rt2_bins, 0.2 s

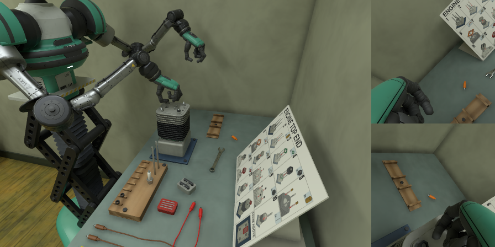R 451 93 214, 0 1 -100, 86 51 1, 8, tips 18 31 106, 18 62 108, 6 44 70, -10 42 61, -21 39 55. L 503 304 336, 0 0 -100, -98 18 0, 10, tips 18 -29 106, 17 -64 108, 6 -43 74, -10 -40 66, -22 -39 59. Base. Camera 747 -676 582, -25 83 -49, 96 28 -1

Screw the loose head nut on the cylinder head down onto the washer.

0 125 131 128 128 128 128 235 128 128 128 128 128 128 128 127 131 128 129 129 128 128 128 128 128 128 128 128 128 228 128 128 128 128 128 128 128 128 128 128 128 128 128 128 128 128 128 128
